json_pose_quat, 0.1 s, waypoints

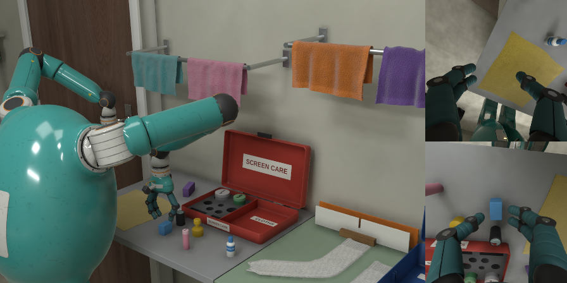R 310 -105 67, 0 0 -100, -13 99 0, 41, tips 0 -29 145, 12 28 147, -12 28 147. L 405 271 154, 1 0 -100, 45 -89 0, 70, tips 0 44 146, 12 -43 147, -12 -43 147. Base. Camera -788 -1342 846, 70 64 -31, 67 -74 -4
{"right": {"position": [0.310, -0.105, 0.067], "rotation": [0.002, -0.067, 0.998, 0.000], "gripper": 0.041, "thumb": [0.000, -0.029, 0.145], "index": [0.012, 0.028, 0.147], "middle": [-0.012, 0.028, 0.147]}, "left": {"position": [0.405, 0.271, 0.154], "rotation": [0.001, 0.973, 0.230, 0.006], "gripper": 0.070, "thumb": [0.000, 0.044, 0.146], "index": [0.012, -0.043, 0.147], "middle": [-0.012, -0.043, 0.147]}, "base": [0.000, 0.000, 0.000]}

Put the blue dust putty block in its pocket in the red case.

{"right": {"position": [0.311, -0.105, 0.059], "gripper": 0.034, "thumb": [0.000, -0.024, 0.144], "index": [0.012, 0.024, 0.146], "middle": [-0.012, 0.024, 0.146]}, "left": {"position": [0.404, 0.272, 0.154], "rotation": [-0.003, 0.975, 0.224, 0.006], "gripper": 0.069, "thumb": [0.000, 0.045, 0.146]}}
